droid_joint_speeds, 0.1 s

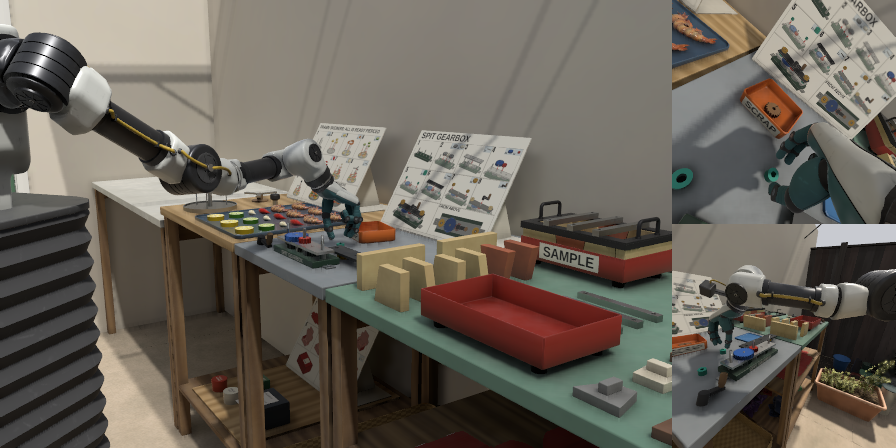R joints 52 12 41 -11 -59 32, 670 -412 40, 0 0 -100, 80 -60 0, 32, tips 15 23 125, 24 70 126, 6 71 125, -10 40 66, -22 39 60. Torso joints 377. Base. Camera -783 -1009 386, 90 38 -20, 38 -92 -1

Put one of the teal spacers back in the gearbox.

[0.04, -0.01, -0.28, -0.05, 0.23, 0.06, 0.76, 0.000, 0.026, 0.000, 0.000, -0.030, 0.000, 0.000, -0.020, 0.000, 0.000, 0.000, 0.000, 0.000, 0.000, 0.000, 0.000, 0.000, 0.000, 0.00]
